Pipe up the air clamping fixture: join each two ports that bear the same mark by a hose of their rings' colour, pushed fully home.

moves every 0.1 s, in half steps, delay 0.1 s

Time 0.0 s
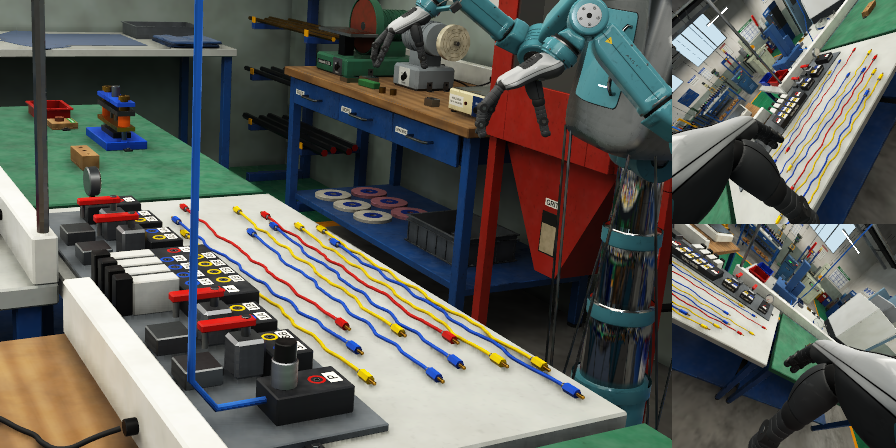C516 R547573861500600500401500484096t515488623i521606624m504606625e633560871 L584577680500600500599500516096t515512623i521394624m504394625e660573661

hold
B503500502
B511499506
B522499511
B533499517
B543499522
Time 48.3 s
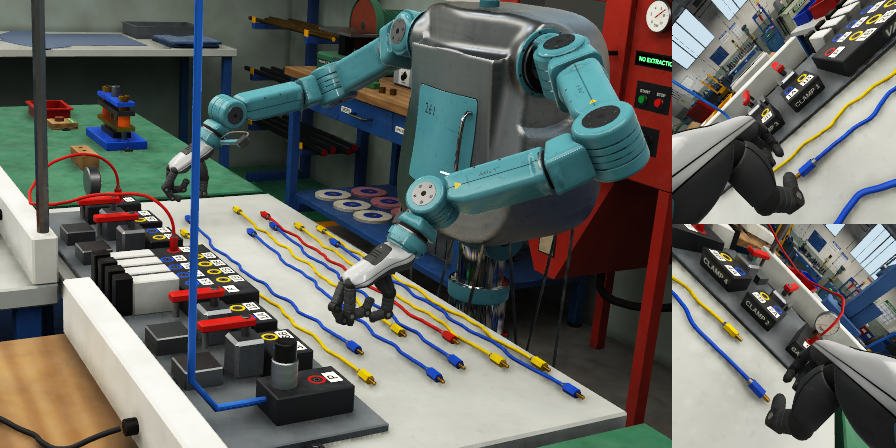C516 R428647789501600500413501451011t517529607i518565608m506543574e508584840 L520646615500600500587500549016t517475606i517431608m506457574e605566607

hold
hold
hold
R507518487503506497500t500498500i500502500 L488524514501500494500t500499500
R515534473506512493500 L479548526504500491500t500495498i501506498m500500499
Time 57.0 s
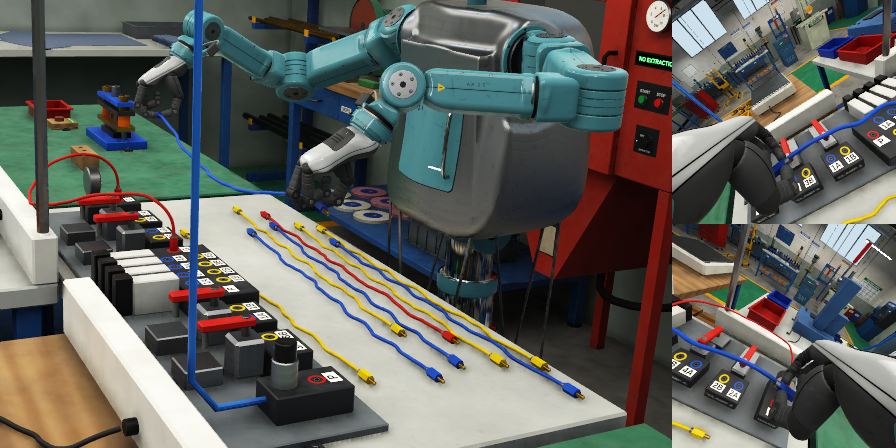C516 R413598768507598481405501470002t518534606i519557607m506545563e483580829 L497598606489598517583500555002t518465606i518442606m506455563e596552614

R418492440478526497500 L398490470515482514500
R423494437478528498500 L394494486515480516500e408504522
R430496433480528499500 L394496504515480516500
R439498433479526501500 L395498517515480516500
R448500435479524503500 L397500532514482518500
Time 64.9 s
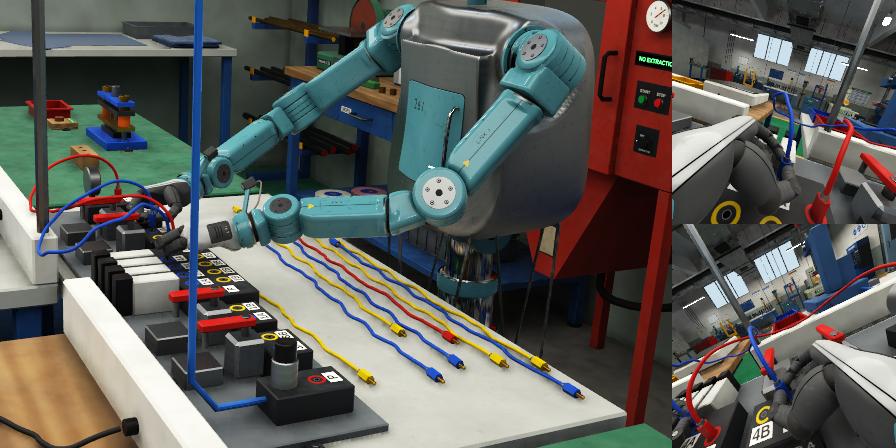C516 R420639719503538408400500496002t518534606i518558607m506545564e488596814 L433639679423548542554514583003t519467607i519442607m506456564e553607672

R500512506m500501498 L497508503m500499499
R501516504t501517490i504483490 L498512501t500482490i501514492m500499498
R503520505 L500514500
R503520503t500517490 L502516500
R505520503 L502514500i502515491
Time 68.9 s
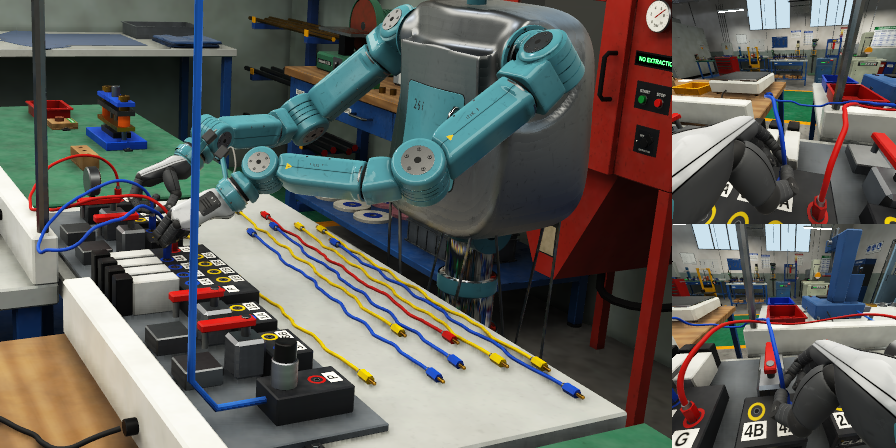C516 R421636719502576436400500497000t518536607i519555609m507543574e491601808 L433637680446577535554500584000t517464607i519445609m506456574e543595666

R499506506t500504497i501494497 L500504500t500495499
R498510508t502511493i503487492m500500497 L500508500t501497498i501505497
R500516506t502518488i504481487 L500514498t501491494i502512493m500500497
R501522502t503524483i505477482m500500497 L500520498t502485490i504517489
R500528500t503525482i506476481m500500497 L500526498t502481487i503520486m500500497
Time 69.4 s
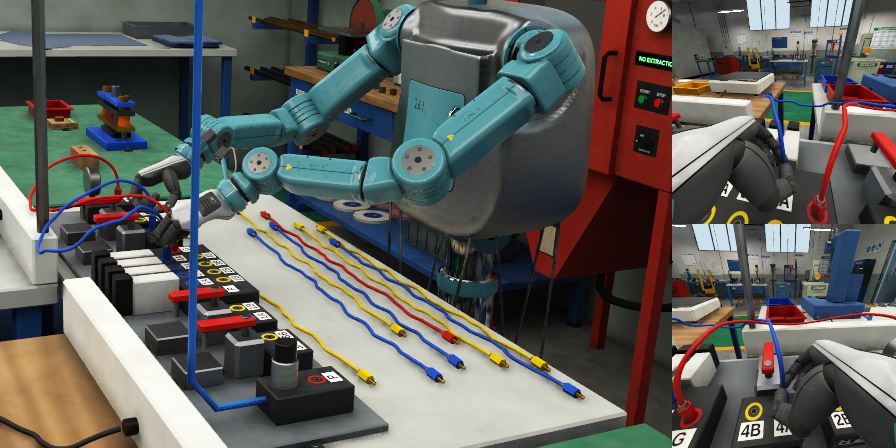C516 R420636720502576435400499497000t518537606i519554608m507544572e491601808 L433637680446576535555501584000t518463606i520444608m506456574e543595666

R500532502m500500497 L501528496t502479486i502521485m500500497
R501534502m500500497 L501532496t503478485i504522484m500500497
R503536503t502522487i505479486m500500497 L501532494t503477485i505523484m500500497
R503536505t502520488i504480487m500500497 L503530495m500500497
R503536505t502521488m500500497 L504530493m500500497
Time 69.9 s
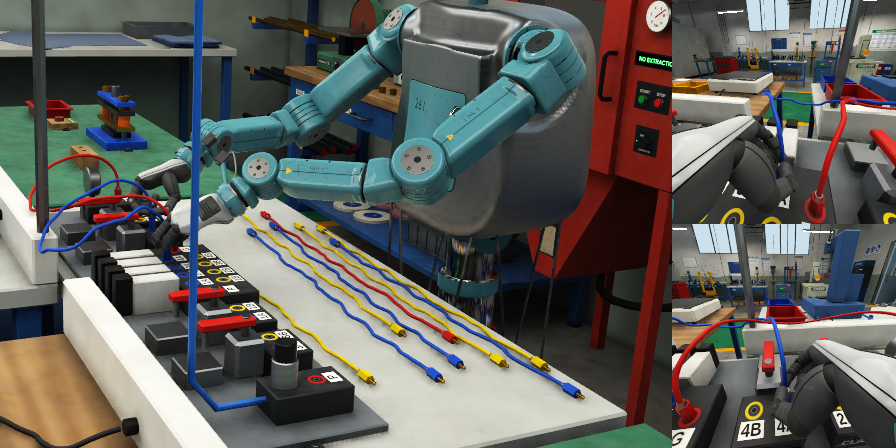C516 R420638720501575434400498497000t519538604i519554606m507544567e491602808 L433639681445576535555501584000t518461604i519445606m506456568e543595668

Rt502521487i505479486m500501498 Lm500500497
R501532504t502522487m500501498 Lm500500497
Rt502522486 L506530493
Rt502523486i505478485 Lm500499498
hold
R500522506t502524485 L503526495
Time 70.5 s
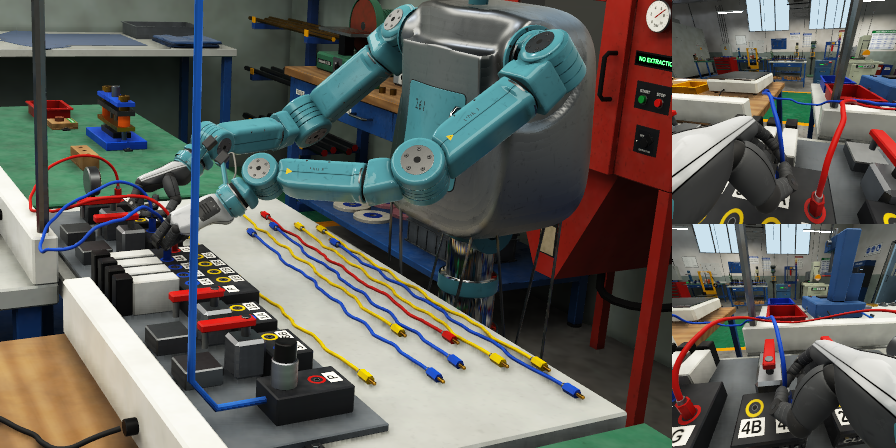C516 R420639719501576434400498496000t519538604i519553606m507545563e492602807 L432639681445575535555501583000t518461604i519445606m506456563e543596668

R501514504i505477484 L503516497
R500508502 L502508499
R500502500m500500499 L500500500
R500500500 L500498500
R500500500 Li505523483
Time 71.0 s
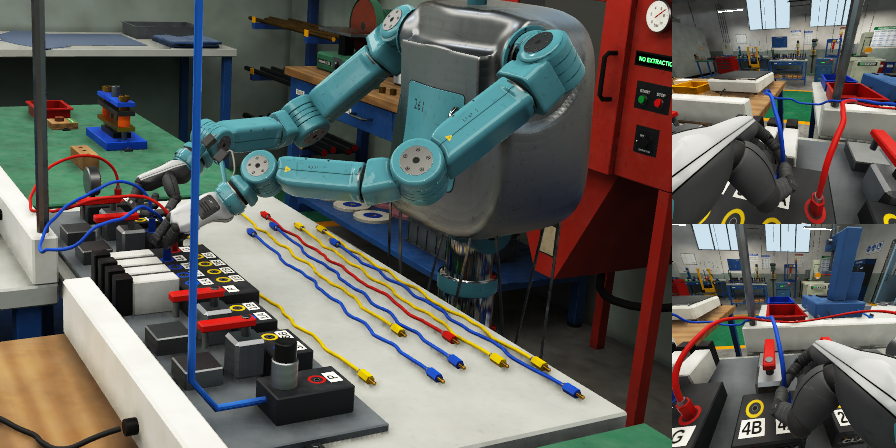C516 R420638719502576435400499497000t519538605i519554607m507545563e491602807 L432638681446576535555500584000t518461605i519445607m506455563e543596667

hold
Rt502521486i505479485 Lt503480487i505520486
Rt502518489i504482488m500501499 Lt502484490i503517489m500499498
Rt501514492i503486491 L500502502t502487493i503514492
Rt500511495i502489494 Lt501490495i502512494
Rt500508496i502491496m500500501 Lt502487493i503514492m500500501
Rt500505498i501494498m500499503 Lt502484491i503516490
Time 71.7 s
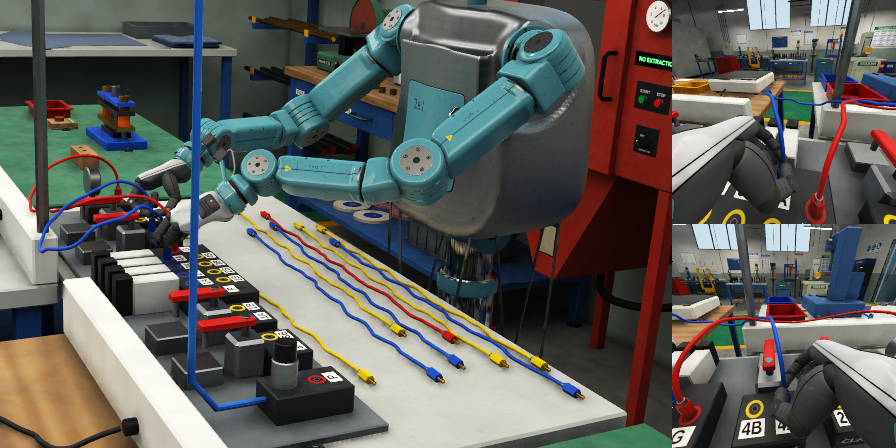C516 R420638720502576436400500497000t519537606i520554608m507546562e491602807 L433638681446577535554500584000t518462605i519445608m506454561e543595667

Rt499504498i499495498m500499504 Lt502481488i503519487
Rt499503499i498496498m500499504 Lt502483490i504517489m500501501
Rt499498501i499502499m500499505 Lt501493498i501506495m500501505
Rt499492501i498512500m500501504 Lt500506500i499492499m500503508
Rt499489501i498514500m499501505 Lt499511500i498486500m500501507
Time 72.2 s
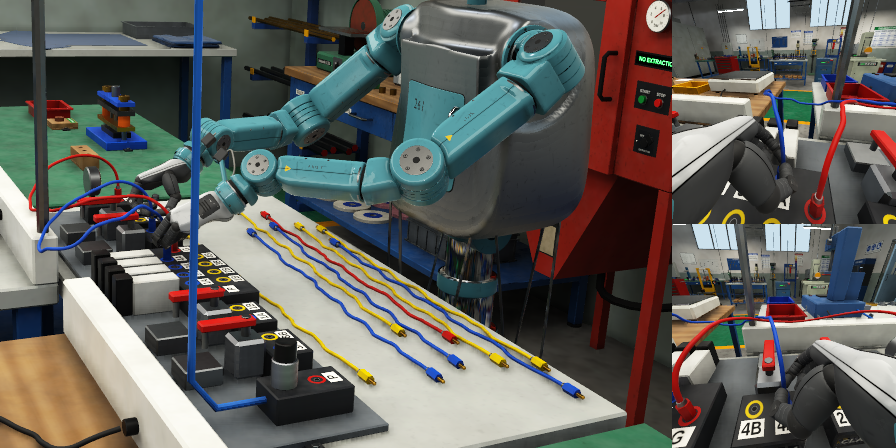C516 R420638720502576436400500497000t518536606i519554608m507544567e491602807 L432638681446576535554500584000t518462605i519445607m506455564e543595667

Ri498512500 Lt499514502i498486501
Li499492501m500500502
Ri500502500m500500502 Lt500504501m500500504
Rt500500499
Rm500499501 Lt500499500i500501500
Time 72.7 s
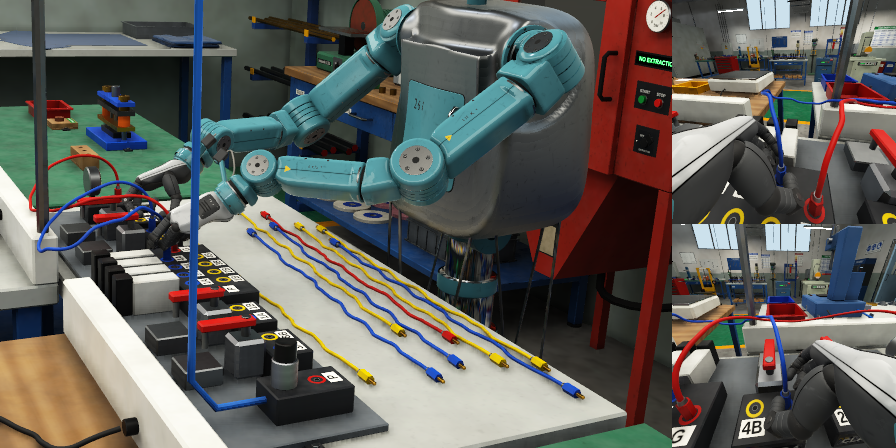C516 R420638719502577436400500497016t517525607i517569608m506545572e491602807 L432638681446577535554500584017t517475607i517431608m506457573e543595668

Rm500499502
R499496506 L505496497
R499488514 L513486491
R498478524 L520478485
R498470531 L526470480
R497460536 L530462479e524500454
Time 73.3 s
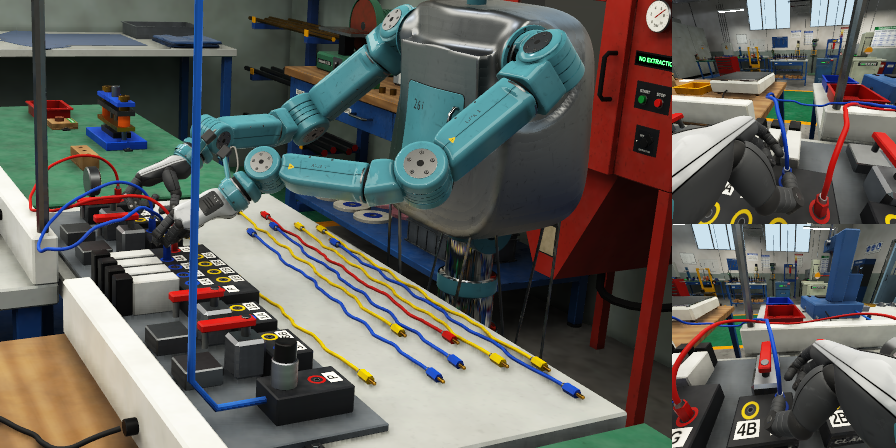C516 R420636722502576436400500497016t517526606i517569608m506544575e491601810 L435636679446577535554500584016t517475607i517432608m506457574e545596664

R497450543 L535452476502500499500
R501444546 L545444478
R509440548 L555440485
R514440549e498466557 L563440489
R521444549502498499500 L572444485499502498500
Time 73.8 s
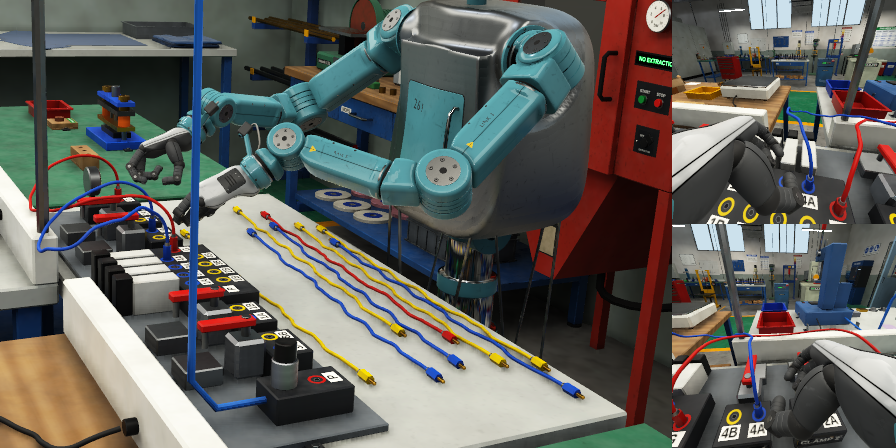C516 R420623733502576436400500497016t517526606i517569608m506544575e490596821 L445623674446576535554500584016t517475607i517432608m506457574e553597652

R526452546506496500500 L579454474495506495500
R531466541510494501500 L582466461494508492500
R534480537513492499500 L583480449495510488500e564478436
R537488534515490500500 L583488442493512486500e568470435
R538492530514490501500 L582494438491514487500e573466438
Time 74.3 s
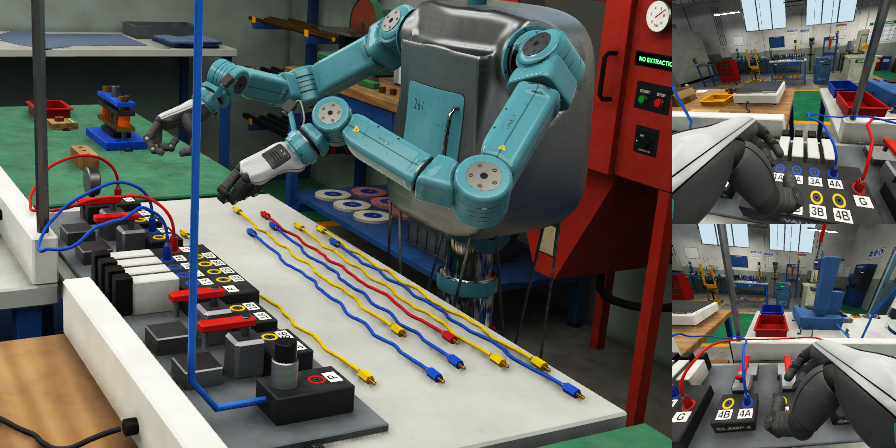C516 R428612745504580441400500493016t517526606i517569608m506544575e491587835 L466612666452580535558500581015t517475607i517432608m506457574e567595638

R538496528516490502500 L582498436489514487500
R536500528516490500500 L581500434489514487500
R537502526518490501500 L579502431489514485500
R539506524518490502500 L579504431489514487500
R537508524517490504500 L577506431489514487500
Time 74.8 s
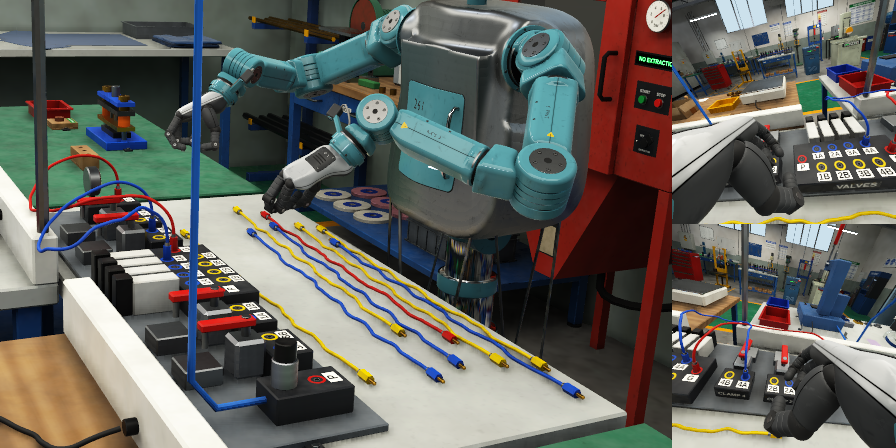C516 R437611752507587452401500485016t517526606i517569608m506544575e494581843 L486611651464588532567500574015t517475607i517432608m506457574e588585624

R537510524516490502500 L577510431487514486500
R537510524516490502500 L577512431487514486500
R538516522518490502500 L577514433488514489500
R536520521517490504500 L575518432488514489500
R534522521516490504500 L573522432486512488500
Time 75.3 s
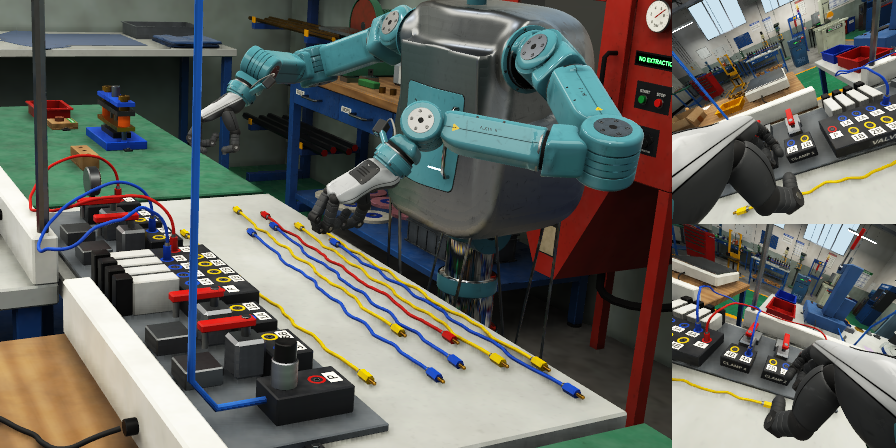C516 R448615760508595469403500476016t517526606i517569608m506544575e496576849 L509614631479595525577500564015t517475607i517432608m506457574e610571618

R533526523516490504500 L570528433486512490500
R531532522516490504500 L569532437486512490500
R530540520516490504500 L567538439488512491500
R529546518515490506500 L563546439488512491500
R527552515513492505500 L558552440487512493500
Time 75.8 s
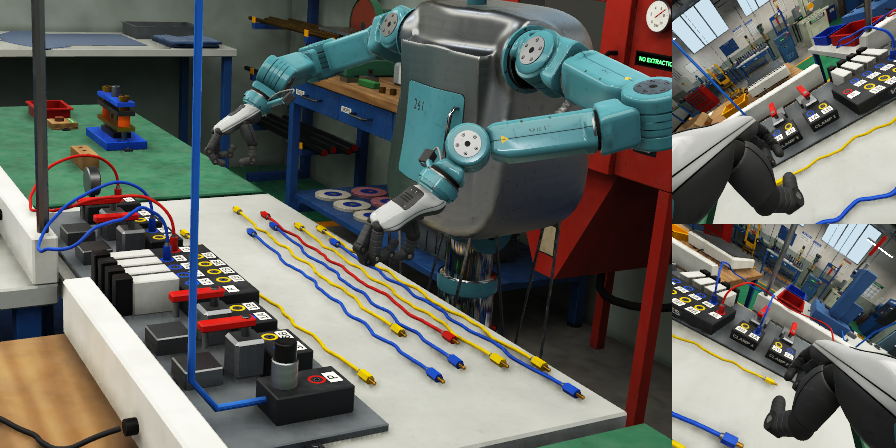C516 R456622766506598483406500467016t517526606i517569608m506544575e500573853 L528622613490598515584500555015t517475607i517432608m506457574e624556618

R525558515513492505500 L557558444487510493500
R523562514512492503500 L554564448489510493500
R519562513511494505500 L550564451489510493500
R517560513511494505500 L544558455489508493500
R516550510509494504500 L536548462491508496500
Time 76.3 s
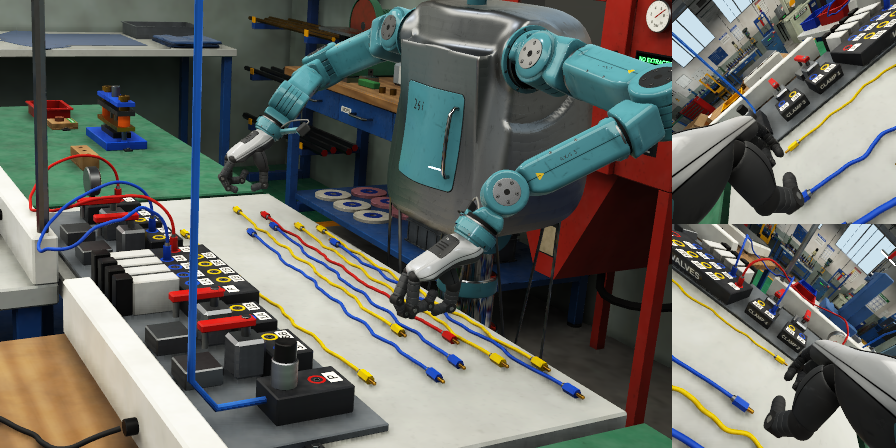C516 R462638770502600494408500461016t517526606i517569608m506544575e503577853 L542638598497600505589500546015t517475607i517432608m506457574e627553619

R511534507506496501500 L527534474495506497500
R507520504504498501500 L517520484496502499500
R503510503 L508510492
L503506497
R500502500
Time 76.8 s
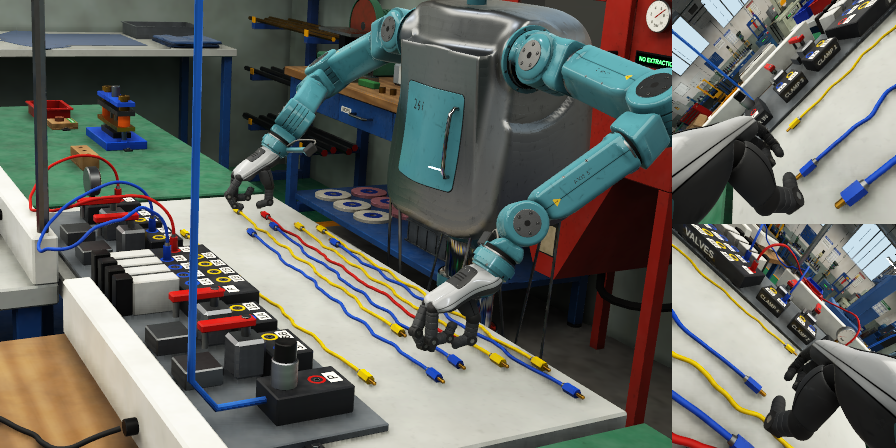C516 R465646772500600500409500458016t517526606i517569608m506544575e505581853 L549646592500600500590500543015t517475607i517432608m506457574e627555619

hold
hold
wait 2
L498498500
L493498502500502500500
L486498507500504500500
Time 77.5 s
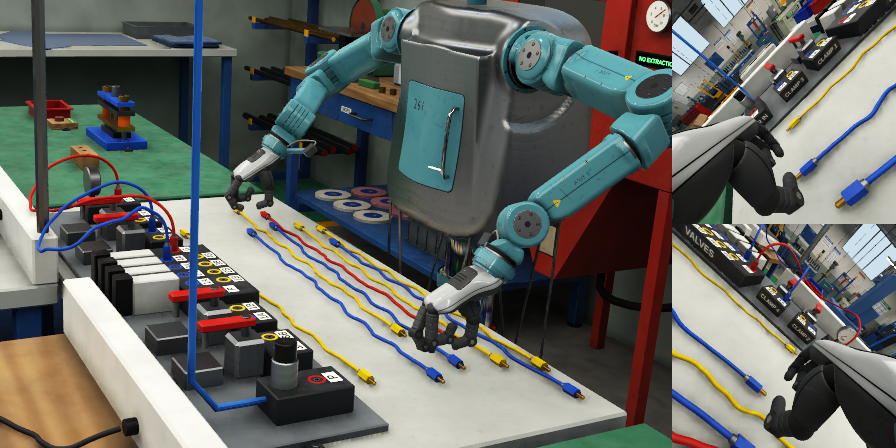C516 R465646772500600500409500458016t517526606i517569608m506544575e505581853 L549646592500600500591500542015t517475607i517432608m506457574e627555619

L477496511500506500500
L466494514498506500500
L458490518498508501500
L453486523500508502500e491532502
L453484523500508502500e493540504
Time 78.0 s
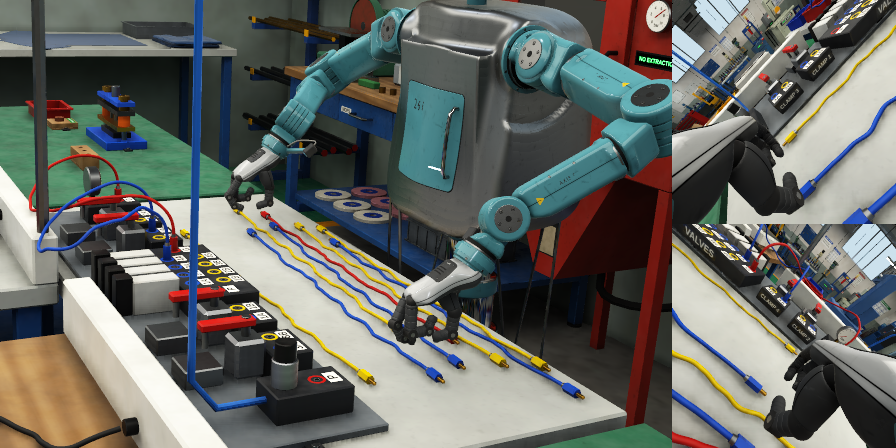C516 R465646772500600500409500458016t517526606i517569608m506544575e505581853 L541644595499600499593501537015t517475607i517432608m506457574e624559619

R500500500 L457482522500506502500e494544507
L461476517499506504500e498544510
L469474515501506504500e501544513
L479474509e504548517
L492474500500500502500e507548520
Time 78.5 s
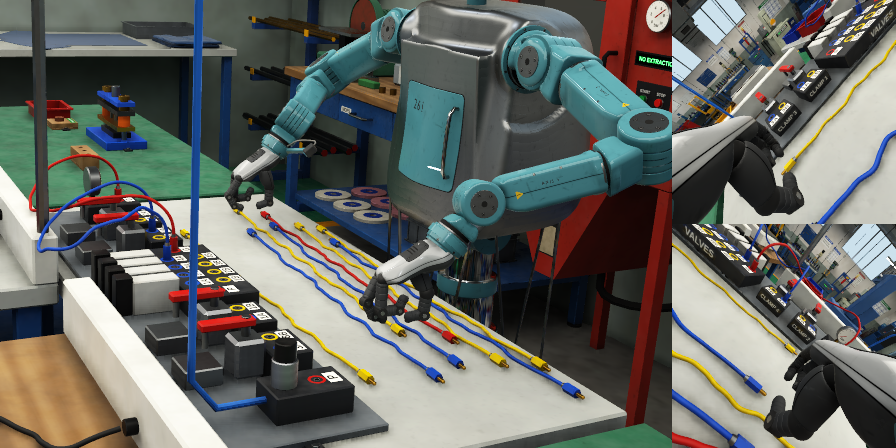C516 R465646772500600500409500458016t517526606i517569608m506544575e505581853 L531639600497600500595503532015t517475607i517432608m506457574e623570621

L506474493500496502500e513546524
L517476488e516542525
L529476483500494500500e520540528
L540480479500492498500e521536530
L547484477501492496500e522530528
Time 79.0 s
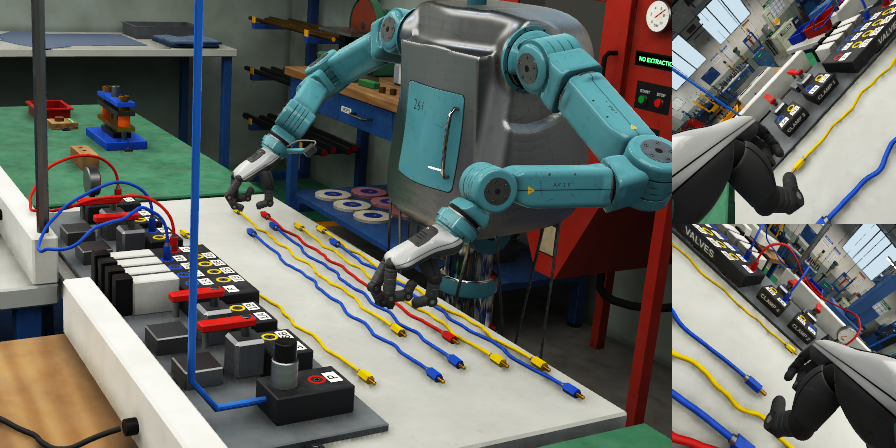C516 R465646772500600500409500458016t517526606i517569608m506544575e505581853 L534632598496600500594504535015t517475607i517432608m506457574e627581627

L549486477501492496500e520526526
L546490481501492496500e519520523
L541492484499492496500e515514520
L534494488499494496500e513510516
L525496492e510508511
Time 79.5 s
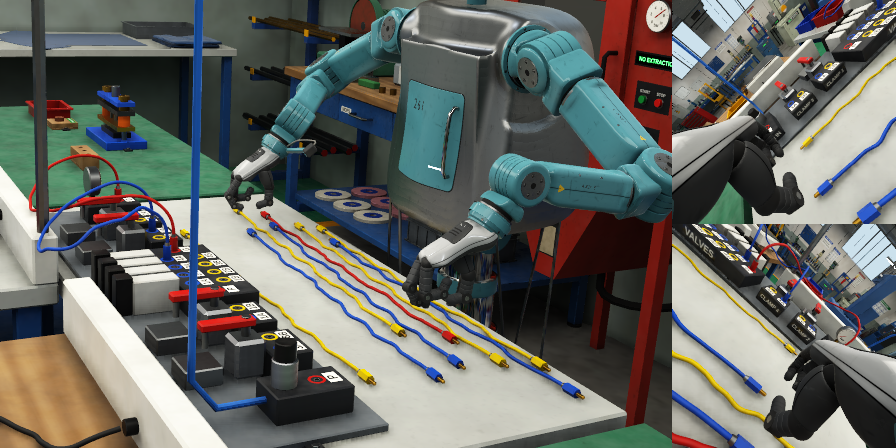C516 R465646772500600500409500458016t517526606i517569608m506544575e505581853 L546629593499600500591501541015t517475607i517432608m506457574e632588634

L513498497
hold
L500500500
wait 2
L498532500
L498562500
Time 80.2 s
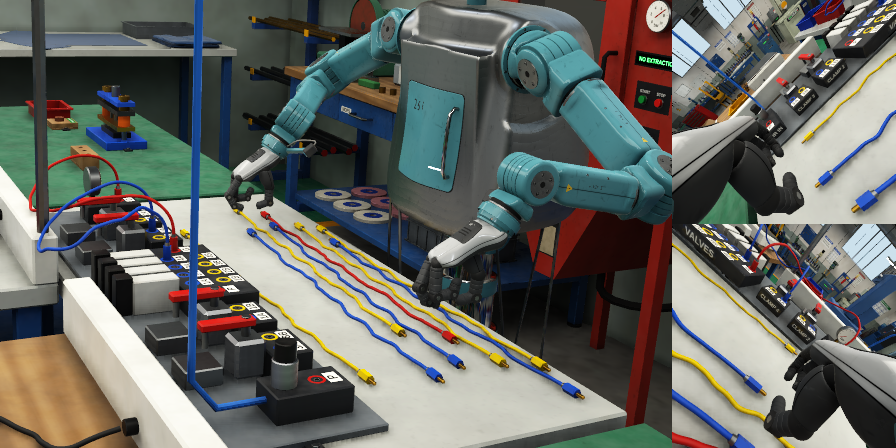C516 R465646772500600500409500458016t517526606i517569608m506544575e505581853 L549629592500600500591500542015t517475607i517432608m506457574e634589635

L500572500
L500562500
L500546500
L500530500
L500516500
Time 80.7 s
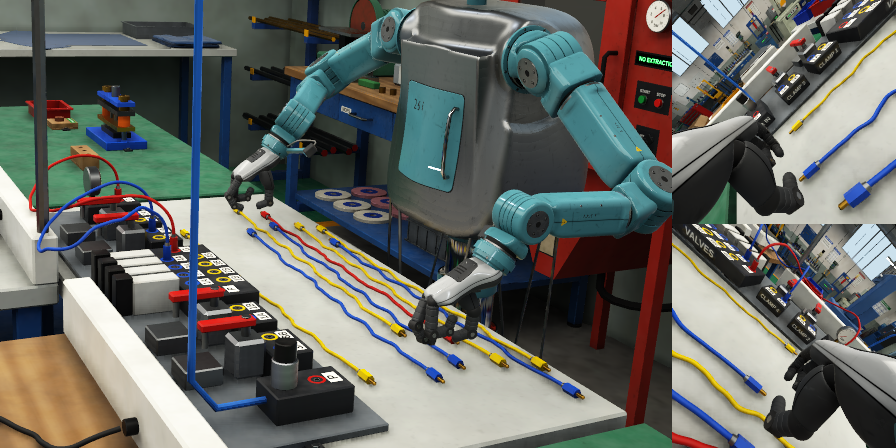C516 R465646772500600500409500458016t517526606i517569608m506544575e505581853 L549644592500600500591500542015t517475607i517432608m506457574e632594638

hold
L500502500
hold
hold
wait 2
R507514481502500499500t500501500i500499500 L491524512501498494500i500501500
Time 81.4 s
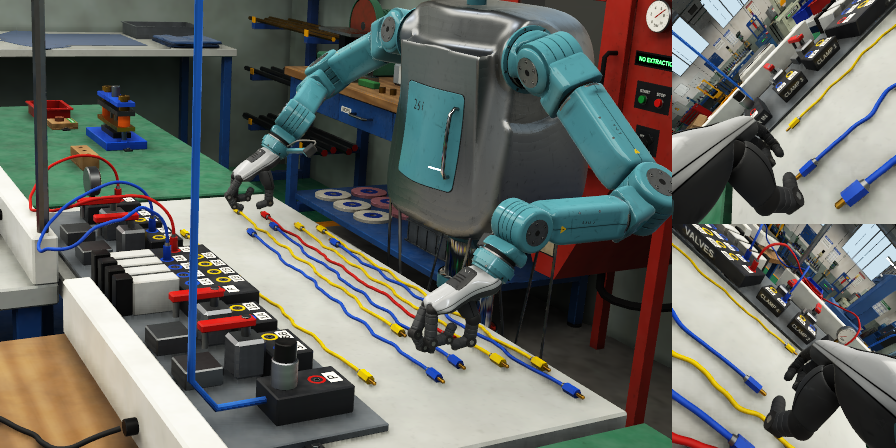C516 R465646772500600500409500458016t517526606i517569608m506544575e505581853 L549646592500600500591500542015t517475607i517432608m506457574e632595639

R511530464503500497500t500504499i500496498m500500498 L484548523504496491500t500496499i500504499m500500499
R513538458503500495500t500501500i500499500m500500499e494550459 L487552519504498493500t500499499i500501499m499500500
R511538466503500495500t500504499i500496499m500500498 L494540509501500496500t500499500i500499500
R508532477t500499501i500501501m500500501 L499532504500500498500i500499501m500500501
R504528491500500498500 L500526502
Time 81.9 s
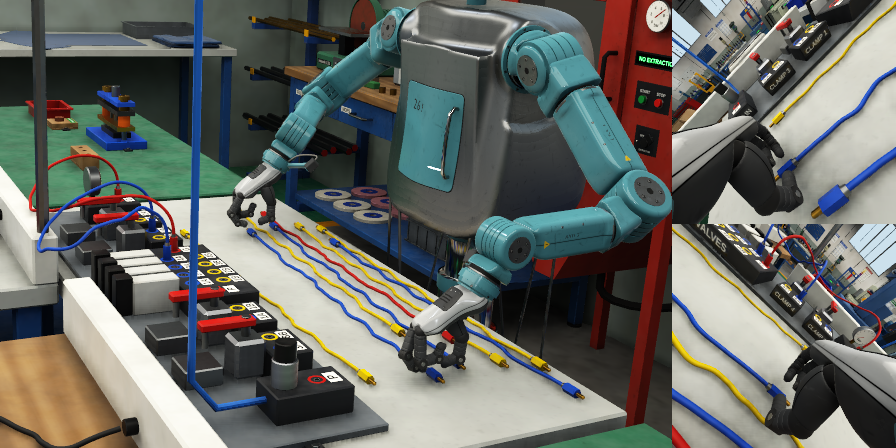C516 R467653765504600502409504458012t517528606i517567607m506544573e504590845 L547655595505600502590495543013t517473606i517433607m506457574e628598640

R500524498 L500518500t500501500
R498522500 L500510500
R500514500t500499500
R500508500 Li499499501
Li499498501
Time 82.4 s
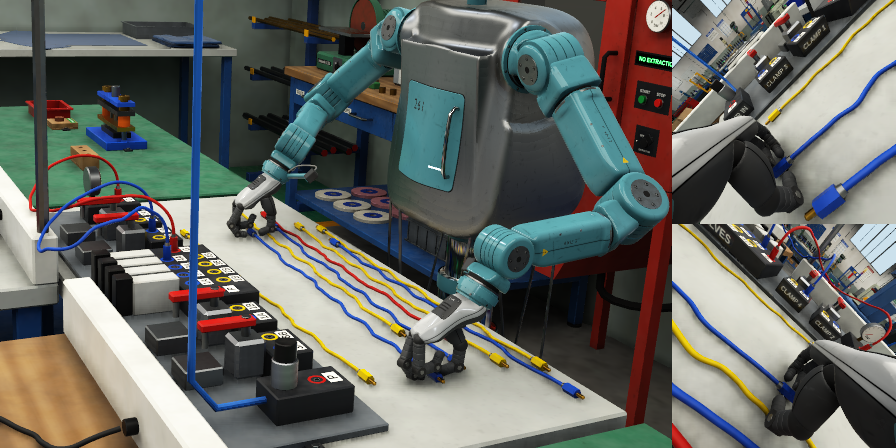C516 R467658764504600502409505458013t517527606i518567607m506544574e505594843 L546658595504600502590495544013t517473606i518434607m506457574e627600641

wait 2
Rt500505500i500496501 Lt501495500i500503501
Li500504501
hold
Ri500496501 Lt500498500i500504501
Rt500502500i500496501 Lt500498500i500504501
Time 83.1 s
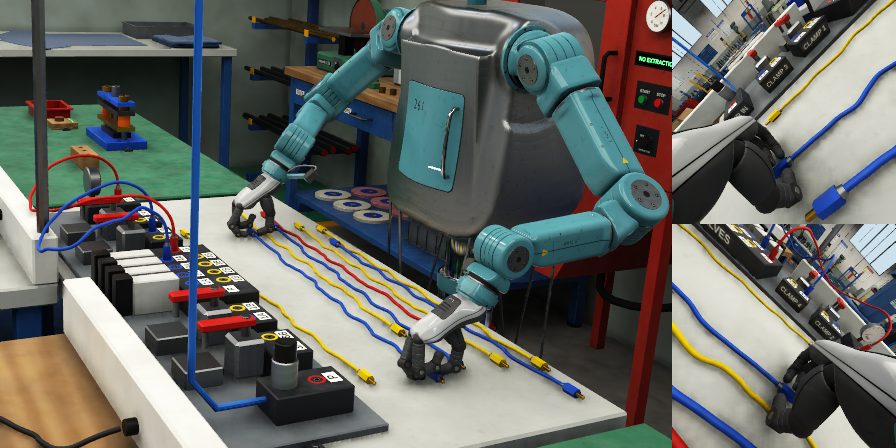C516 R467658764504600502409504458009t517530607i518564607m506544574e505594843 L546658595504600502590495544008t518469606i518436607m506457574e627600641

Rt500502500i500496501 Li501504501
Rt500503500i500495501 Lt500498500i500504501
Rt500503500 Lt500497500i500502501
Rt500499499i500500501 Lt500500499i500501500m500500499
Rt501502499i501498499m500500499 Lt500499498i500502499m500500497
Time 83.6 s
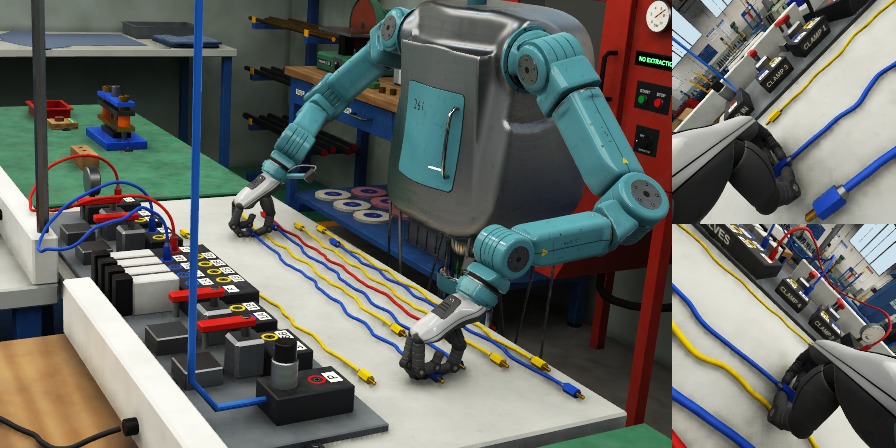C516 R467658764504600502409504458004t517532607i518559608m506544574e505594843 L546658595504600502590495544004t518467607i518440608m506457574e627600641

Rt501504498i501496498m500500497
Lt500497499i500503499m500500497
Rm500500497 Lm500500497
Rm500500497 Lm500500497
Rm500500497 Lm500500497
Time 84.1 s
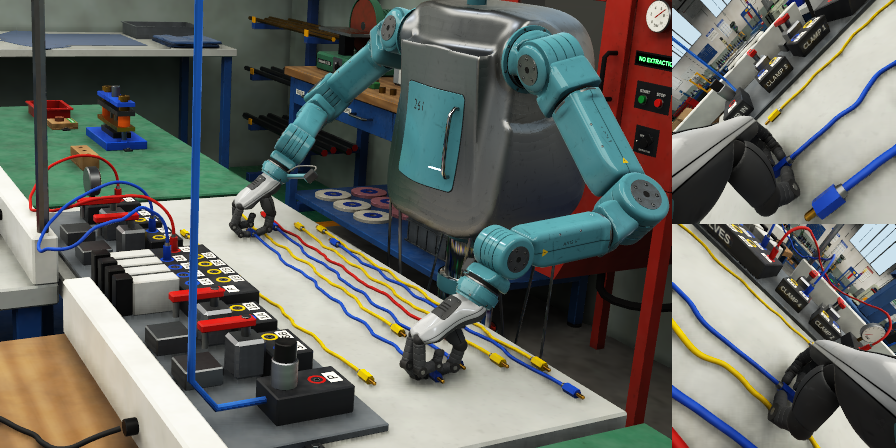C516 R467659764504600502409504458003t518533606i519558607m506544571e505594843 L546659595504600502590495544003t517467606i518441606m506457570e627600641

Rm500500497 Lm500500497
Lm500500497
Rt500504498i500496499m500500497 Lt501496499i501504500m500499498
Rt501507496i501493497m500501498 Lt501493497i501507498
Rt501510495i501490496m500501498 Lt501490495i501509496m500499498
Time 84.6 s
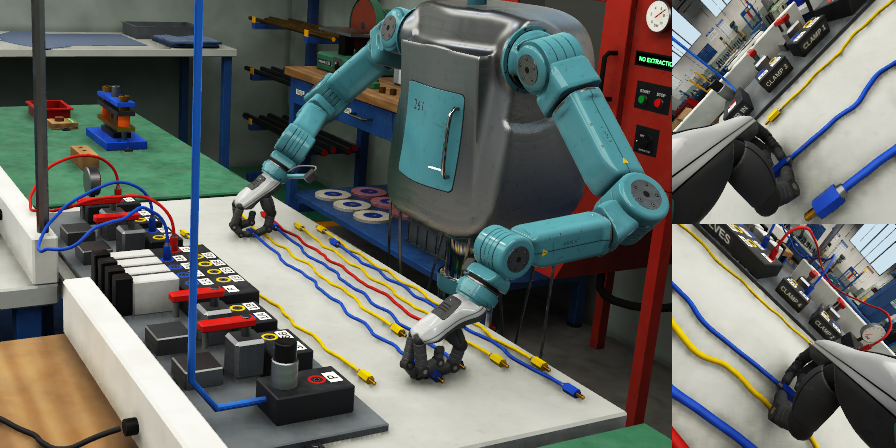C516 R467659764504600502409504458003t518533606i519558607m506544567e505594843 L546659595504600502590495544003t518466606i518441606m506456566e627600641

Ri502490496m500501498 Li501509496
R504504501 L501504502t501490495
R504498501t501510495m500500498 L501498502m500500499
R502490500 L501488502
R500480500 L500480500
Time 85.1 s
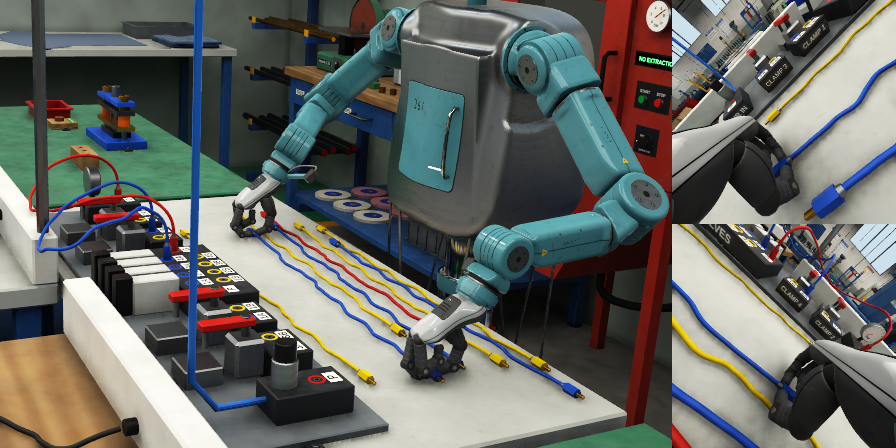C516 R468659764504600502409505458002t517534606i519557607m506545564e505594843 L546659596505600503590494544002t518465606i519442606m506455564e627600641

R500474500 L500476500
L500484500
R500494500
hold
hold
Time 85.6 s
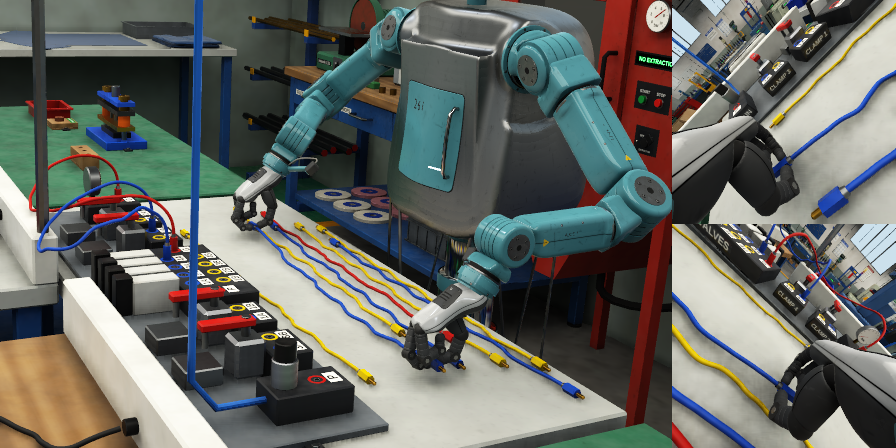C516 R468655764505600502409505458002t517534606i519557607m506545563e504592844 L546655596505600503590494544002t518465606i518442607m506455563e628598640

hold
R500482500497500505500 L500482500497500505500
R500464500496500509500 L500464500496500509500
R500456500496500507500 L500456500496500507500
R496454499 L498454500499500504500
R491450496 L492448498
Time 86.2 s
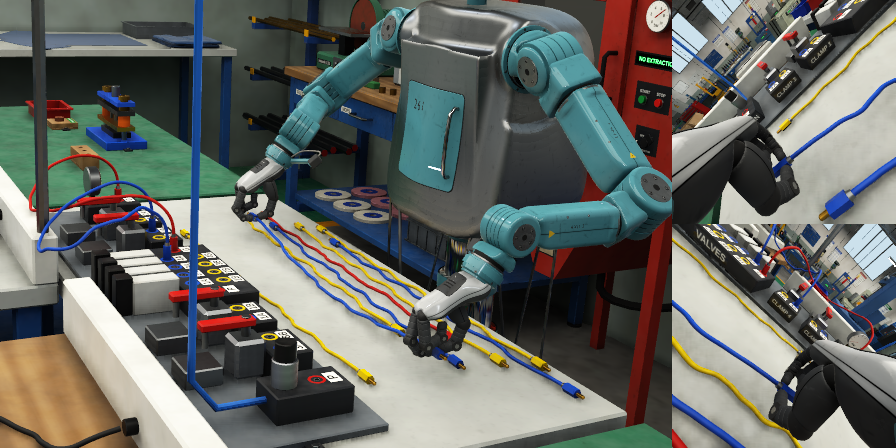C516 R468650764500600500409501458002t517534606i519557607m506545563e504590846 L546650596501600500590499544002t518465606i518442607m506455563e630597640

R487444495498498500500 L490442498504500501500
R481434493496498499500 L486434497
R477426492497500497500 L484428496504500501500
R472418489495500497500 L478418497505498503500
R466410487495500497500 L474412496507498504500
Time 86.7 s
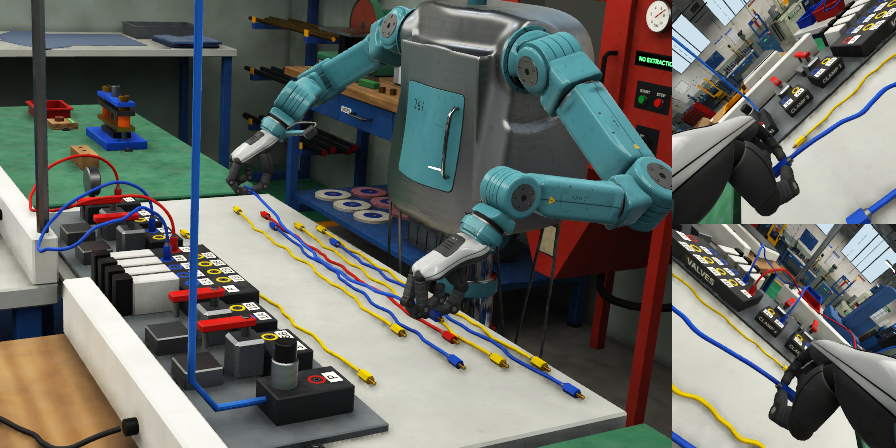C516 R464635762500600498410499457002t517534606i519557607m506545563e500585846 L544635595500600502590500544002t518465606i518442607m506455563e630591635

R460406486495500497500e465470485 L469404492507498504500
R452406480493502496500 L462404488507496504500
R438414474491504496500 L449414481509494504500
R430424468489506495500 L436424476511490505500
R419438463487510495500 L423438468511486507500e415482468
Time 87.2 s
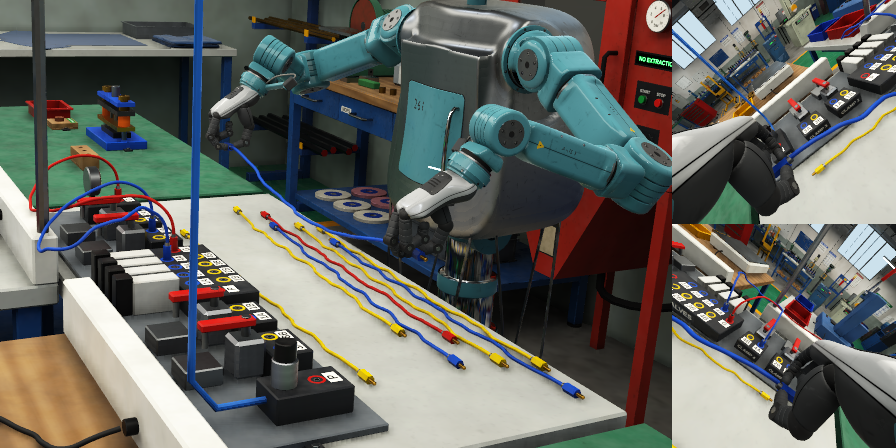C516 R452609757504600492409500458002t517534606i519557607m506545563e491579841 L534609593496600509588500547002t518465606i518442607m506455563e622581625

R411450459487514495500 L415452462512482509500e400500481
R406466456486516497500 L405466458512480509500
R405478453486516497500 L402474457510480509500
R404486449484518498500 L399482458510478511500
R405490445482520498500 L399488458511476513500
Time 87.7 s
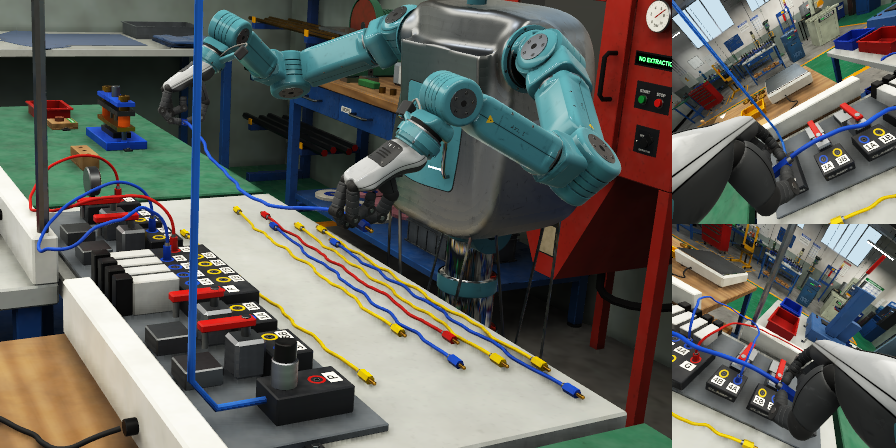C516 R429597746507598480405501469002t517534606i519557607m506545563e480579823 L511598583488598519580498560002t518465606i518442607m506455563e595579620

R410494438482522498500 L405492460511476515500
R417496429482522499500 L413492462511476515500
R427496422480522499500 L425494469512474517500
R435498415477522500500 L437496478512472517500
R449500409477524500500 L449500483514474520500
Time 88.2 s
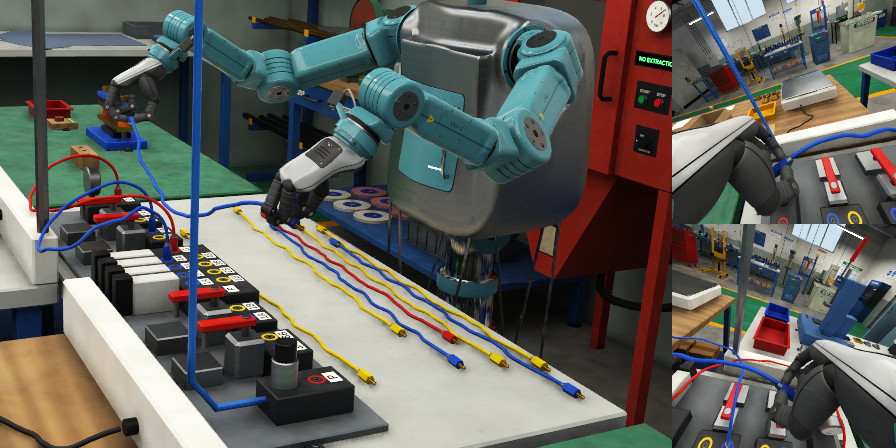C516 R407594728506593463401501487002t517534606i519557607m506545563e474577800 L487595574472593526566499575002t518465606i518442607m506455563e571572623

R461502401475524502500 L452502486513474522500
R479502394477524502500 L455508489513474524500
R496504392479522503500 L460516494512476526500
R519502393481520503500e518496430 L471524499512480526500
R536502398483516504500e521502441 L480530505512482526500
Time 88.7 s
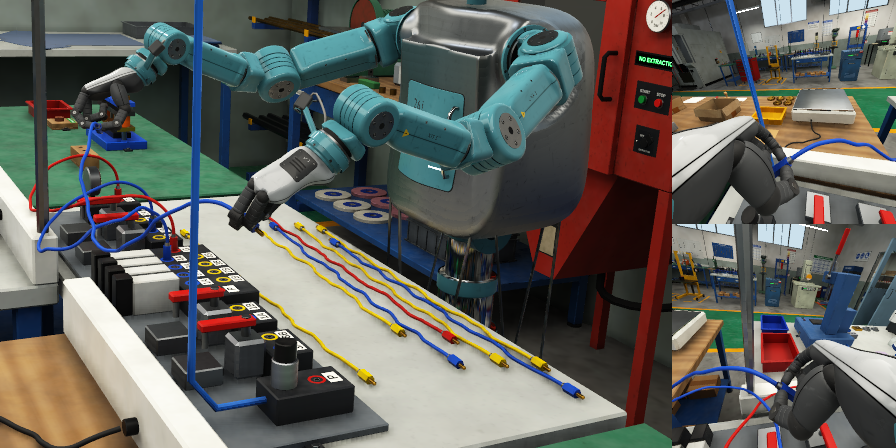C516 R398594701497583444400501506002t517534606i519557607m506545563e475572776 L474596571449582528547499588002t518465606i518442607m506455563e563573627

R553502406487514503500 L489536512510486525500
R566502411491512504500 L494540515510488525500
R576502418493510502500 L500546516510490525500
R581502424493506502500 L506548518508492525500
R585504433496506501500e519508474 L518552525508494525500
